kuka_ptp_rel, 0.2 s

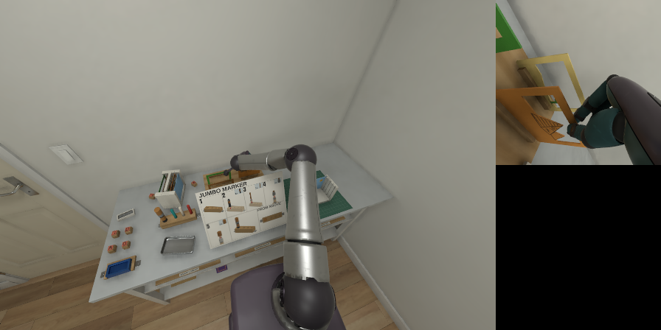R joints 15 72 45 74 57 -51 -119, 755 21 129, 20 -56 -80, 97 22 9, 0, tips 15 39 125, 16 52 126, 6 44 68, -10 40 61, -21 38 56. Torso joints 810. Base. Camera 25 142 856, 70 -11 -71, -15 -99 0

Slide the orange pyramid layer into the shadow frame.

PTP_REL {A1 1.48, A2 -4.10, A3 2.18, A4 1.56, A5 3.94, A6 -0.68, A7 -3.85}
